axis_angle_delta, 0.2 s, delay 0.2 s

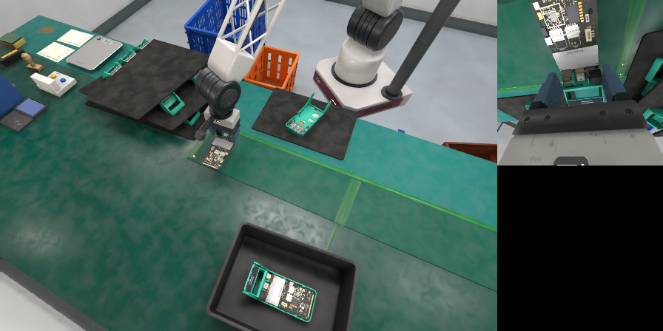R 723 261 88, 0 0 -100, 73 -68 0, 67. Camera 810 777 740, -16 -49 -86, -94 33 -1

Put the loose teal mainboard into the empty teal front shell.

position: -0.9 -0.1 0.8; rotation: 0.70 -0.72 0.04 0.1; gripper: 5.7
